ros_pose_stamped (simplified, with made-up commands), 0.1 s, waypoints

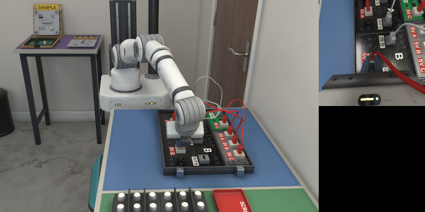R 657 169 880, -56 3 -83, 6 100 0, 12. Base. Camera 1543 -25 1460, -89 12 -44, 12 99 2
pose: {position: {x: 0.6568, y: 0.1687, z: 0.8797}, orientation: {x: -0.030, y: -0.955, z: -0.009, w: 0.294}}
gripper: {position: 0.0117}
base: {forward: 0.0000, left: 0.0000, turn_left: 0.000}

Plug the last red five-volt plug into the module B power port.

pose: {position: {x: 0.6570, y: 0.1678, z: 0.8628}, orientation: {x: -0.038, y: -0.957, z: -0.010, w: 0.288}}
gripper: {position: 0.0000}
base: {forward: -0.0008, left: 0.0000, turn_left: 0.000}
